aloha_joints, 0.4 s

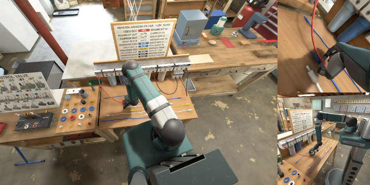R joints -11 77 109 -43 3, 502 105 4, 0 4 -100, 99 15 0, 2, tips 18 32 107, 20 55 108, 6 44 70. Torso joints 843. Base. Head -18 58. Camera 5 152 980, 50 -16 -85, -31 -95 0
[-0.196, 1.342, 1.904, -0.752, 0.059, 0.02, 0.018, 0.032, 0.107, 0.020, 0.055, 0.108, 0.006, 0.044, 0.070, 0.843, 0.000, 0.000, 0.000, -0.314, 1.017]

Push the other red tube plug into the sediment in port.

[-0.197, 1.344, 1.902, -0.752, 0.059, 0.00, 0.019, 0.047, 0.099, 0.023, 0.037, 0.098, 0.006, 0.044, 0.066, 0.843, 0.000, 0.000, 0.000, -0.315, 1.017]
